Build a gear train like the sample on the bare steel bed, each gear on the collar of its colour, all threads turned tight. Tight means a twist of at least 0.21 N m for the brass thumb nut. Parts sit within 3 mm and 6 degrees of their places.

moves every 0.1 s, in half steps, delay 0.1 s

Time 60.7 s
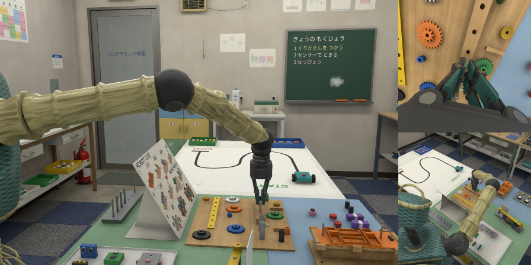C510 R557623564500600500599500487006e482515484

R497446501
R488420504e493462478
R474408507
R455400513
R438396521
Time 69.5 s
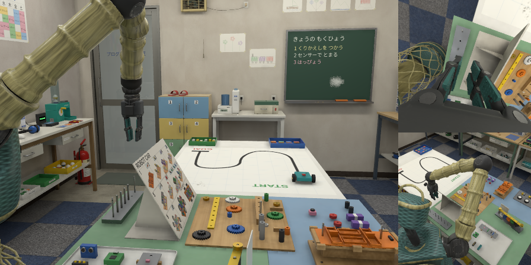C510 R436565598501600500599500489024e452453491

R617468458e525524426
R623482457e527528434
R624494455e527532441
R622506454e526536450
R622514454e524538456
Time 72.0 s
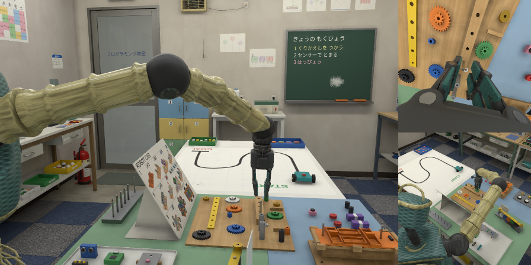C510 R555612553500600500599500488024e480506473

hold
hold
hold
hold
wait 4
R497512501
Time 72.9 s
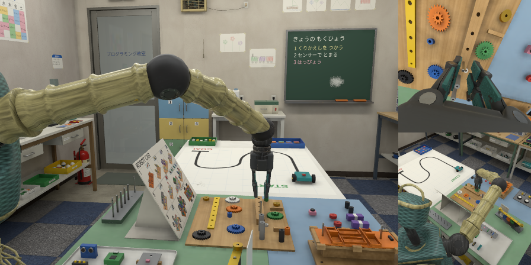C510 R555612553500600500599500488024e480506472

R498526499
R500532500
R502528501
R499526502
R497524501
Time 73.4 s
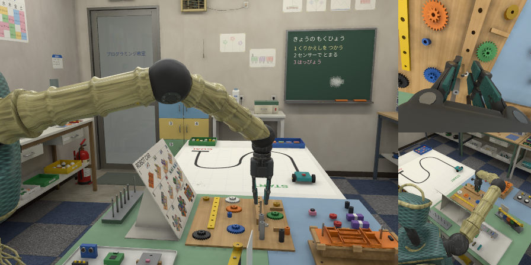C510 R555619553500600500599500488024e481509474

R497518501
R499512502e502514497
R499506502e501510496
R498502499
R497498501500500500476
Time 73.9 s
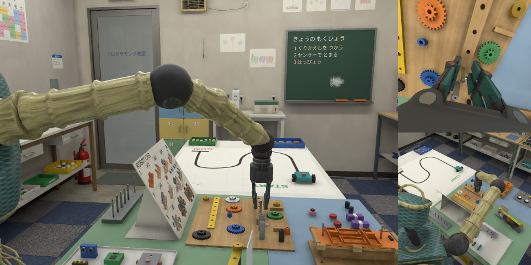C510 R555623553500600500599500488024e482512474

hold
hold
R500500500
hold
hold
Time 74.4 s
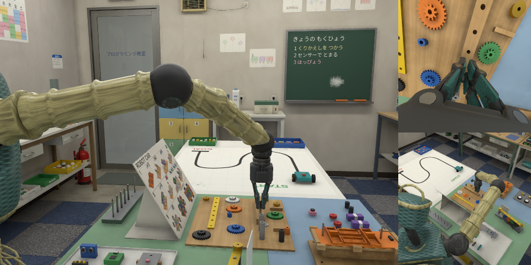C510 R555623553500600500599500488006e482512474

hold
R499476502
R496450502
R487428506
R473418511
R453408524e484446477
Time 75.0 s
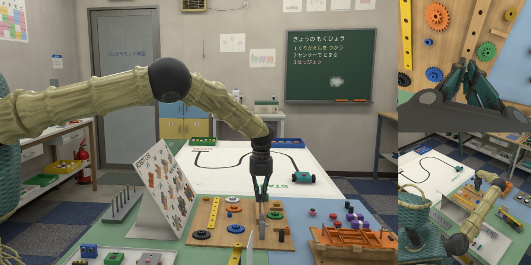C510 R554614553500600500599500488006e480507473

R433404532
R421404536
R416408540
R412412542e477444492
R411416544e476448493
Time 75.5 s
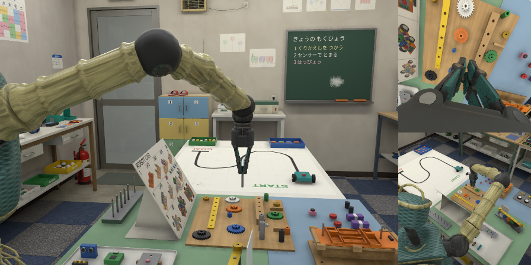C510 R537590562501600500599499488006e475490468

R409420543e474448499
R405422545e473448504
R401424547e473448508
R400426549e474450514
R400432549e475452517
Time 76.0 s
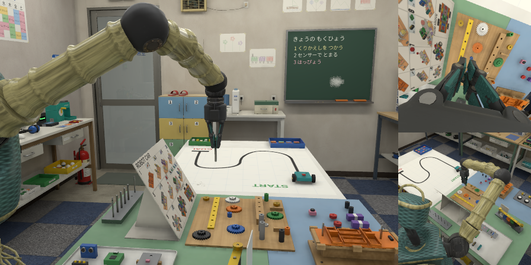C510 R509566575501600500599499488006e466473468

R397436550e472452520
R395440550e471454526
R394444552e470456531
R390452554e470458535
R390458554e469458539
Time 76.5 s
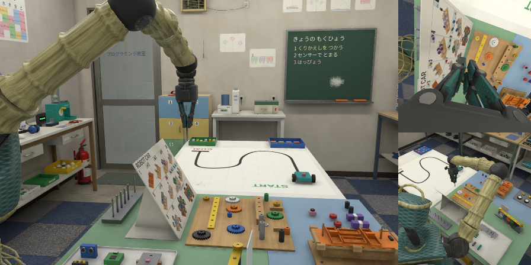C510 R482550588501600500599499488006e458460475

R387468555e470462545
R384478555e470464549
R383496557e470470557
R384514555e472476563
R391538552e478486569
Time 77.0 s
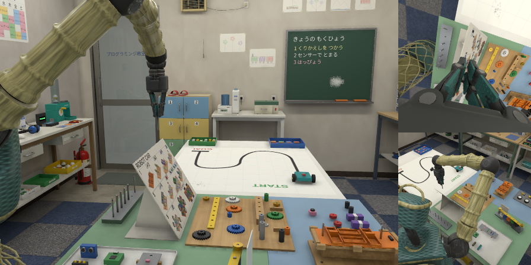C510 R451545602501600499599499488006e449450490

R401562547e483496575
R416586540e491508575
R433602532e496518574
R451610523e503526572
R465610517e506530567
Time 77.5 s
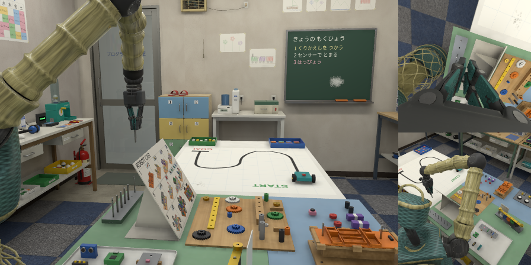C510 R430562612501600499599499488006e446451507

R478606512e507534558
R487600506e509536552
R492592502e509534544
R494584501e508532542
R497574501
